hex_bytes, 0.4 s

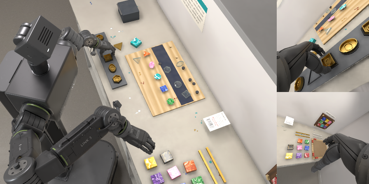R -16 1082 454, 0 100 0, 97 0 -24, 81, tips 13 -10 103, 18 89 104, 3 90 105, -11 90 102, -24 88 86. L -203 1488 1171, 0 100 0, -93 -1 -36, 46, tips 13 -10 105, 20 -69 105, 6 -68 105, -8 -33 55, -18 -33 49. Base. Camera 1531, -1 85 52, 100 2 0

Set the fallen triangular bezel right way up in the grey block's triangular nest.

8008008008008008000008008008008008008008008008008008008008008008008028047B58008008006D7800800800800800800800800800800800800800800800800800800
